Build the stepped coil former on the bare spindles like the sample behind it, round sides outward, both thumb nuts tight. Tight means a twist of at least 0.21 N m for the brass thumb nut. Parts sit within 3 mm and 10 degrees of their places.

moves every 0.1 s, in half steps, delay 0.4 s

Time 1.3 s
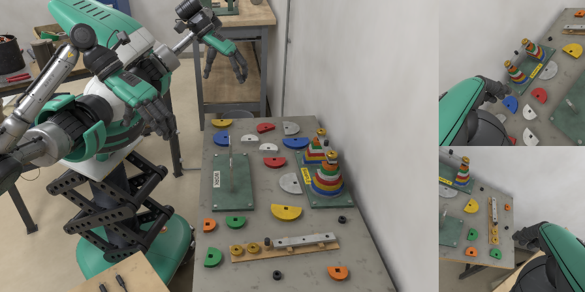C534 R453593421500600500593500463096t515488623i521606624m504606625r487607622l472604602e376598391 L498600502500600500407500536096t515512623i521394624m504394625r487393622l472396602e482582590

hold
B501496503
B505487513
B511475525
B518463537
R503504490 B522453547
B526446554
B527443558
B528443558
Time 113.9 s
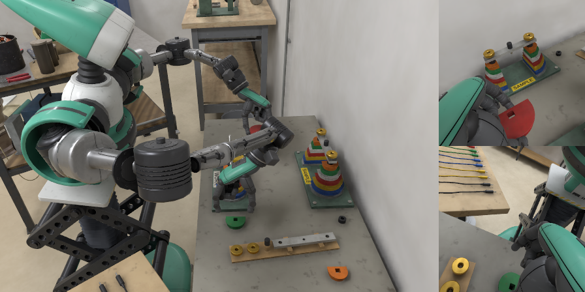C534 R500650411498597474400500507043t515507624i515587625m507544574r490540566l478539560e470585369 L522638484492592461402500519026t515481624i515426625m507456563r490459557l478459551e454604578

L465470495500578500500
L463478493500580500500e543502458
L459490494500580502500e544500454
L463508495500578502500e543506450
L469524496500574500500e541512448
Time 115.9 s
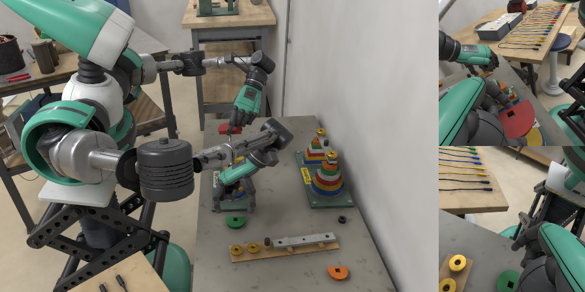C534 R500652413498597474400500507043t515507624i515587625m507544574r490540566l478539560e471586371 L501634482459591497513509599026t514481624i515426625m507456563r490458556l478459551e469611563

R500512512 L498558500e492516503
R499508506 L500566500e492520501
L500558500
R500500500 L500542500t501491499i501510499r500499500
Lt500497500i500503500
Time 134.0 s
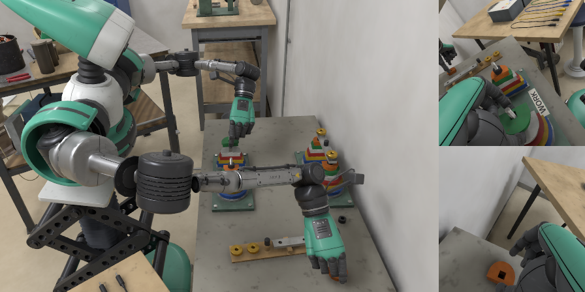C534 R557663375528596500498500400027t515517624i515576625m506543574r490540566l478539559e470591368 L501645481478597496501504600018t515475624i515430625m507455562r490457556l478458551e462613569

R500502500t500504500i500495500 L500498500t500503501i500499500
Rt500504500 L502490500t500503500i500499500
Rt500504500i500498500 L506482501t500506500i500495500m500501502r500501502l500501501
Rt500504499i500496499 L514476502t500506500i500493500m500502506r500503503
R498498500t501509498i501491498m500500497r500500498l501501498 L523472505t500502500i500497500m500502507r500502506l501502505
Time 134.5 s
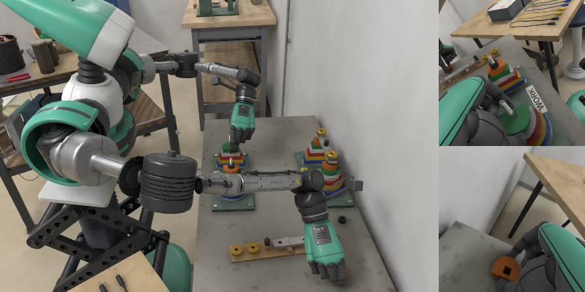C534 R557668375528596499497500400019t515523624i515571625m506543574r490540566l478539559e472592369 L501650481476597495501505600020t515477624i515428625m507455562r490457556l478458551e462614570

R493486511t501512497i502487497r500500497 L530474514t500501500m500501507r500501504l501501504
R486470528498498500500t500509498i501490498m500500497l501501497 L533480522500498498500m499500506r500500503l501502504
R470456557498488500500t500506499i501494499m500500497r500500497 L533488534501494496500r500500502l500501504
R456448579500474500500t500505499i500496499m500500497r500500497l500500498 L532494542501490492500i500501500r500500502l500501504
R454438587500452502500i500495499m500500497l500500498e467458468 L535504552503484490500m500500501r500500502l500500503
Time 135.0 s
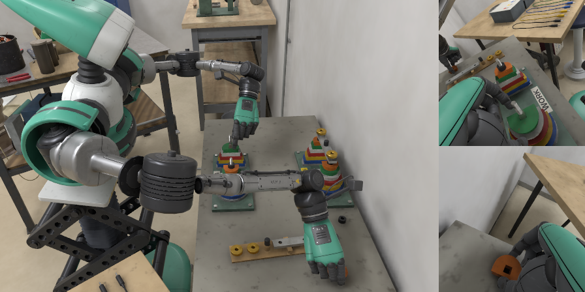C534 R557668376528596499497500400014t515526624i515568625m506543572r490540565l479539558e471592369 L505645482476597495501506600028t515483624i515422626m507457569r490460560l478460554e463613569

R453436585500432502500t501507499i501493499m500500497r500500497l500500498e456454460 L536514556504480487500r500500502
R455440581500420502500t501508498i501491498m500500497l500501498e447462455 L536524558504478487500m500500501r500500502
R458446578502418502500t501510498i501490498m500500497r500501497l500501498 L534530556504480487500r500500502
R458454578502416502500t501511497i501489497l500501498 L532540554506480487500
R460458578500416500500t501512497i502488497m500501498l500501498 L531538550506478487500
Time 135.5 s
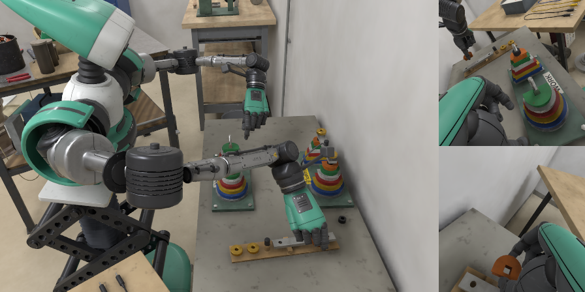C534 R548655393527596506522499402014t515526624i515567625m507543568r490540561l479540555e467585365 L514644493482598494492504600028t515483624i515423626m506457573r490460564l478461559e461612571

R459462580500416500500r500501498e462496471 L526538545507480489500
R457464585502416500500m500501498e469492480 L523534537505484489500
R458466587502416500500r499501499l500500499 L518528530505488491500
R458472587502416502500 L513522522503490494500
R459474586502416502500 L510514515501492496500
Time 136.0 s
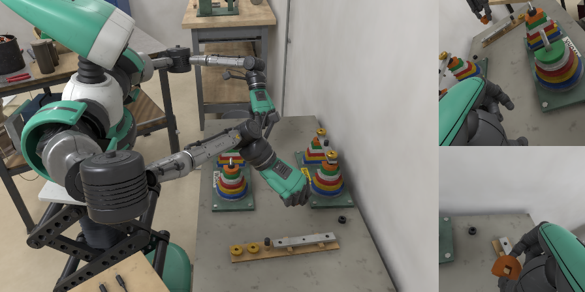C534 R536642414516596522582499443014t515526624i515567625m507544564r490541557l478542552e455580354 L523652507494600497473501596028t515483624i515423626m506457574r490460566l478461559e454612577

R460476588502418500500 L508510511502494498500
R460476590502418500500
R458480591502416500500e536500529
R458482593502416500500 Le500492502
R457486595502418502500
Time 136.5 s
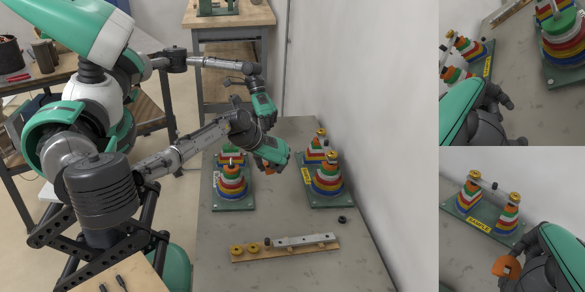C534 R524635436496596527599500515014t515526624i516567625m507545562r490542556l478542551e451579351 L527659514499600499464500593028t515483624i515423626m506457574r490460566l478461559e450613580

R457488595502418502500
R455496595500418502500 L498502500
R456500591502422500500
R459506582502428500500t501510498i501490497r500501499e558528583
R468508563502444502500t501512497i501488497e542518571
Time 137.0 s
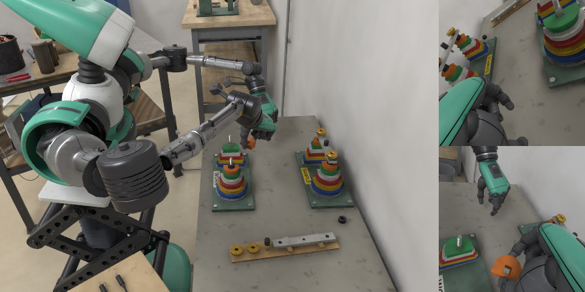C534 R512630459479596517563500578014t515526624i516567625m507545562r490542556l478542551e461580359 L528659514500600500464500593028t515483624i515423626m506457574r490460566l478461559e450612580

R478508543500462500500
R489504522500482500500t501510498i501491498
Rt501508498i501492498
R500500498502500500500t501504499i501496499m500500501r500500501
Rm500500502r500500502l501500501
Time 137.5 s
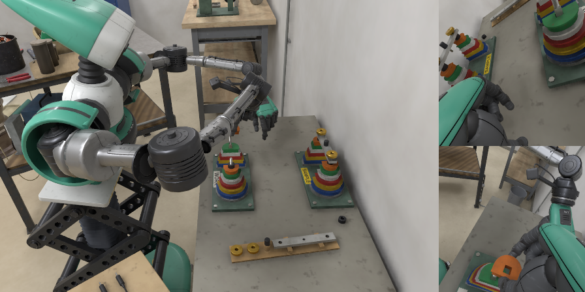C534 R502631478472596503509500600014t515526624i515567625m507545562r490543556l478542551e476587379 L527659515500600500464500593028t515483624i515423626m506457574r490460566l478461559e450612580

Rl501499502
R500498500498500500500i500495499m500500502r500500502
R500502498490500503500
R497506496483498508500
R497514496487498506500
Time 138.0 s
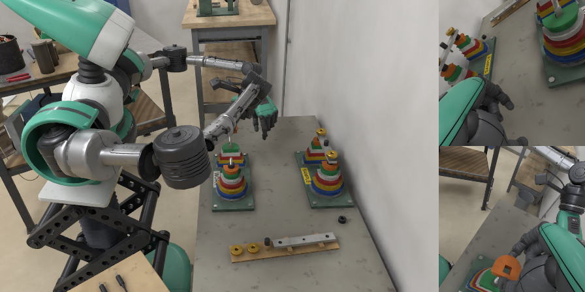C534 R500631480472596501501499600015t515526624i516567625m507545564r490543557l478542551e477588382 L527659514500600500464500593028t515483624i515423626m506457574r490460566l478461559e450612580

R498520500
R498528498498500500500
R500532498
R500538500
R500542500e502514500
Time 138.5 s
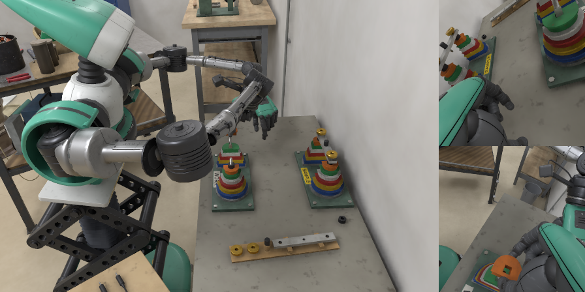C534 R500633479469595493500508600015t516526624i515567625m507545565r490542558l479541553e478587385 L527659515500600500464500593028t515483624i515423626m506457574r490460566l478461559e450612580

R498538500e502512502
R498528500t500504499i501496499m500500501e500510498
R500514500t500501500i500499500e500506500
Rt500499500i500501500m500500499e500502500
Ri499502500m500500499
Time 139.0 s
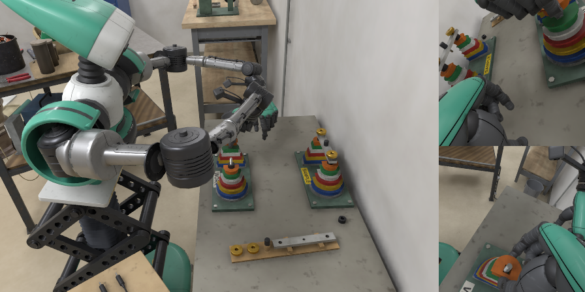C534 R500643479468595492500509600015t516526624i515567625m507545565r490542558l479541553e479591386 L527659514500600500464500593028t515483624i515423626m506457574r490460566l478461559e450612580

R502504498t500499500i500503501
R514494496t500498500i500505501
R531482492t500499500i500504501
R560474482500506500500t500500499i499502500
R582474468500514498500t500501500m500500501e501494506
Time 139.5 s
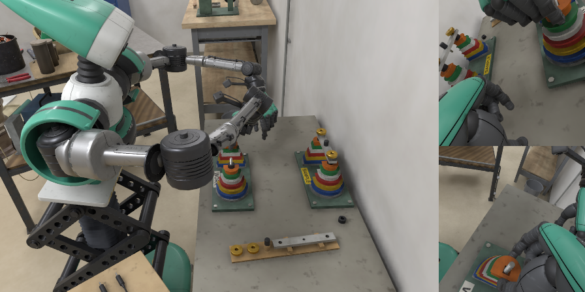C534 R500645480469595493500508600017t516523624i515567624m507545565r490542558l479541553e479592386 L527659514500600500464500593028t515483624i515423626m506457574r490460566l478461559e450612580

R594482449500534498500m500499505r500500502l500499503e494492485
R594490432501554496500t499500501m500499507l500499504e484488458
R586496421501570494500m500499507r500497504l500499503e473480439
R577496417501576494500m500500502r500498504
R571494417501578494500m500500502r500500503l500500502
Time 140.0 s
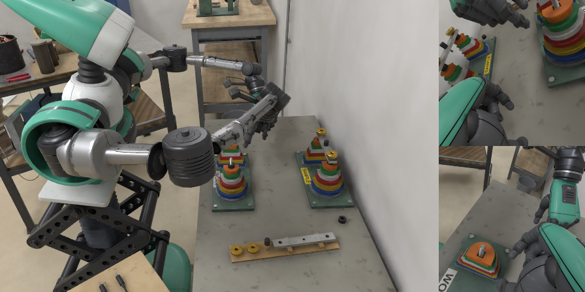C534 R511641476469595494505508600020t516523624i515571625m507545565r490542558l479541553e480592387 L527659514500600500464500593028t515483624i515423626m506457574r490460566l478461559e450612580

R569494418499580492500m500500502r500501503
R570492420497580492500r500500502e469458466
R568492420497580494500l501500502e475450479
R567494418497580494500r500499501
R566496420495580495500
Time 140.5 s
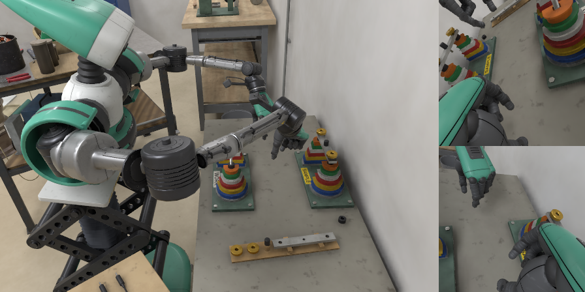C534 R536639456475596514566506575019t515523625i515571625m507543572r490541564l478540557e473587373 L527659514500600500464500593028t515483624i515423626m506457574r490460566l478461559e450612580

R566508420494580497500
R566522424494580497500e516494526
R561544431494580497500e527514533
R554560440494580497500e536530541 Le500500500
R542570454494574499500
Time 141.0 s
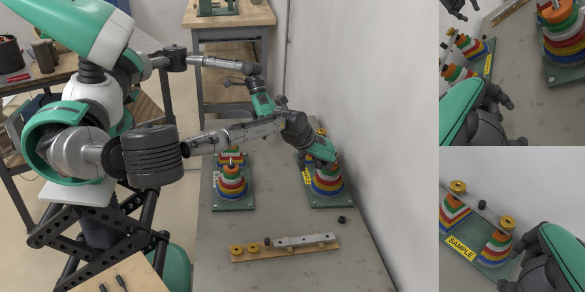C534 R553638437492597523598504519019t515523625i515571625m507543574r490540566l479540559e467577369 L527659514500600500464500593028t515483624i515423626m506457574r490460566l478461559e450612580

R530568470494566499500
R518558481494550499500e533544546
R511544488494536499500e523538535
R505524495498520500500e513524520
R500508500
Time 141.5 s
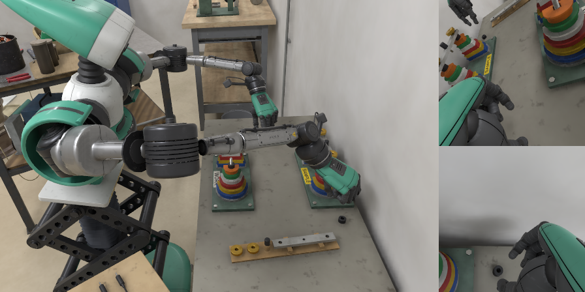C534 R569652419509598518584502446019t515523625i515571625m507543574r490540566l479540559e473580377 L527659514500600500464500593028t515483624i515423626m506457574r490460566l478461559e450612580

hold
R498500500498500500500
hold
hold
R503514504
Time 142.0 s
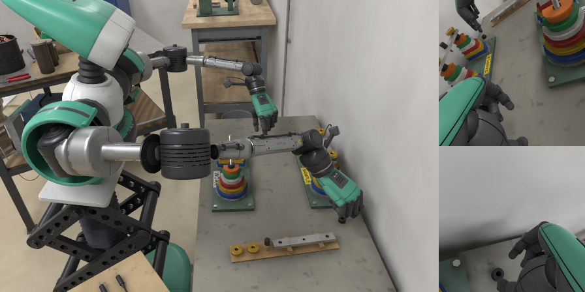C534 R572660417513598513570500429019t515523625i515571625m507543574r490540566l479540559e478588385 L527659514500600500464500593028t515483624i515423626m506457574r490460566l478461559e450612580

R503526506
R503532504
R502528502t500504500i500497500
R500524500t500506500i500495500
R500516500t500506500i500494500
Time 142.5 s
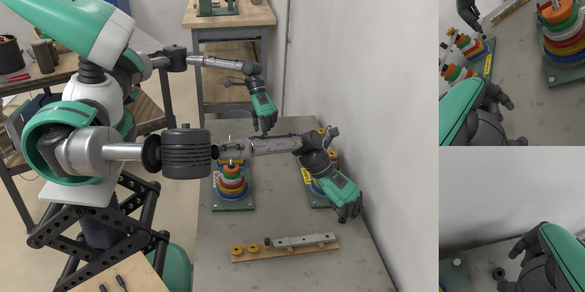C534 R572662417513598512570500428019t515523625i515571625m507543574r490540566l479540559e479588385 L527659514500600500464500593028t515483624i515423626m506457574r490460566l478461559e450612580

R498510500t500506500i500494500
Rt500505500i501494500
Rt500506500i501494500
Rt500506500i501494500
Rt500504499i500497499
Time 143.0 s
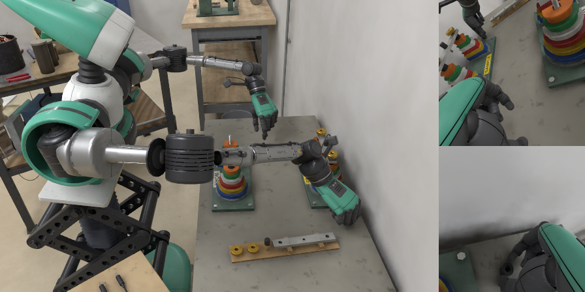C534 R572668417513598512570500428011t515528625i515566626m507543574r490540566l479540559e480592387 L527659514500600500464500593028t515483624i515423626m506457574r490460566l478461559e450612580

R498498500t501509497i501492497m500500499r500500499l500500499
R489486510t501513495i502488495m500500497r500500497l500500497
R477470521500498500500t501514495i502487495
R449460543500490500500i502487496m500500497r500500497e487458482
R426456565500478500500t502514496m500500497r500500497l501501498e480452471
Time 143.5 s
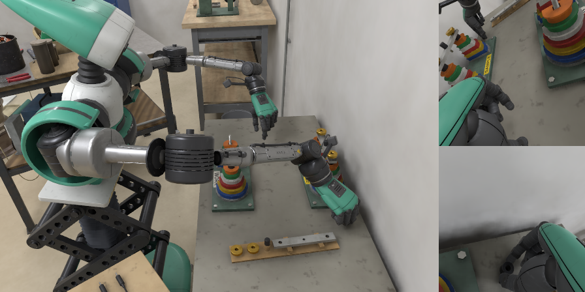C534 R572668418513598512570500428006t515531626i515562626m507543574r490540566l479540559e480592387 L527659514500600500464500593028t515483624i515423626m506457574r490460566l478461559e450612580

R410454577500458500500m500500497l501501498e472450459
R406454582500444502500m500500497r500500497l501501498e467454454
R406452582500434502500m500500497r500500497l500500498e467462454
R406450582500432502500e466468458
R408440581502430502500m500500497r500501498l500500498e469470468
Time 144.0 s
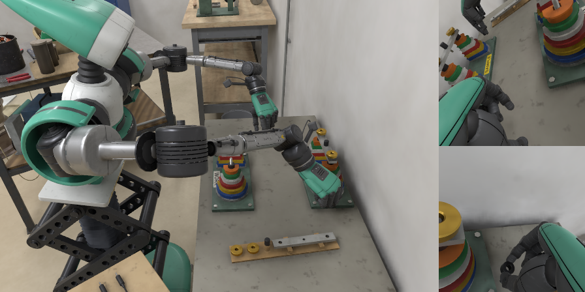C534 R563661426512598513575499434004t515533624i515561625m507543570r490540562l479540556e477585383 L527659514500600500464500593028t515483624i515423626m506457574r490460566l478461559e450612580

R406440582501430504500e472474474
R411436583500430502500e477478481
R411436583502430502500m500501498r500501499l500501499e482480488
R409440583502430502500e490482499
R409448583502432502500e497486506
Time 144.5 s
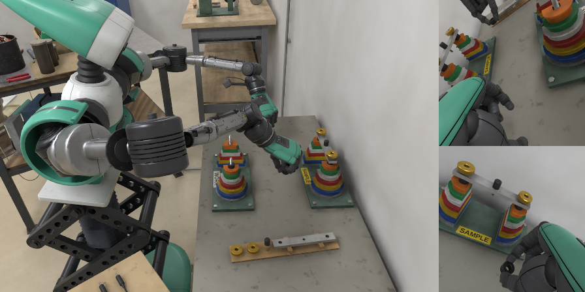C534 R538647447504598517599499484004t515533624i515561625m507543566r490540558l479541553e469575372 L527659514500600500464500593028t515483624i515423626m506457574r490460566l478461559e450612580

R414466579502438500500r499501499
R425484571500446500500
R445498552500460502500
R464504533502474502500
R482504517502486502500
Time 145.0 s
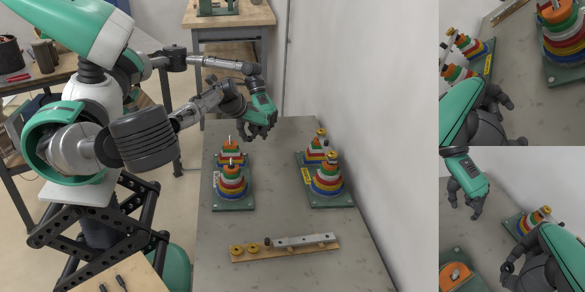C534 R513632467493598516590500544005t515533624i515561625m507544563r490541557l478542552e465570370 L527659514500600500464500593028t515483624i515423626m506457574r490460566l478461559e450612580

hold
hold
hold
R497504496503500504500
R495506493505500505500
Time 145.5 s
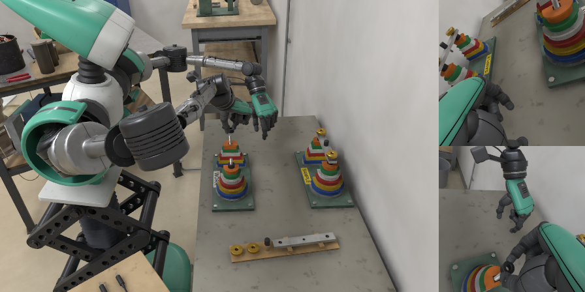C534 R500631479488598513571500570005t515533624i515561625m507544563r490542556l478542551e468571374 L527659514500600500464500593028t515483624i515423626m506457574r490460566l478461559e450612580

R495510493
R497512496
R498518500
R498522500e502502502
R500528500e504506501
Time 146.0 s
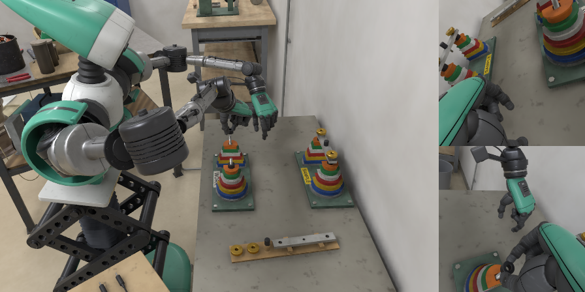C534 R499632478485598515571500570005t515533624i515561625m507544563r490542556l478542551e468572373 L527659514500600500464500593028t515483624i515423626m506457574r490460566l478461559e450612580

R500532500e506510503
R500532500e506510503
R498526500t502510497i502490497r500501499e504506501
Rt501503499i501496499r500501500
R500502500t500499500i500501500r500499500
